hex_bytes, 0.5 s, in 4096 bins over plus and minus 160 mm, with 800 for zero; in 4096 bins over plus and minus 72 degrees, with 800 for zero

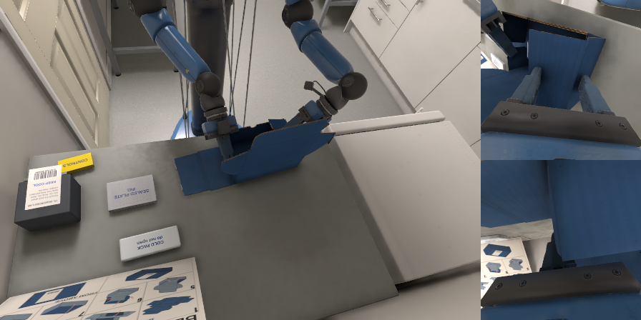R 51 696 422, 34 56 -76, 91 0 41, 2. L 242 670 512, -59 77 -23, 72 63 28, 65. Base. Camera 756, 10 85 52, 99 -12 0

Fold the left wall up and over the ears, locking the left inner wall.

800800800800800800FFF7E08308985F975D81B6AA800800800
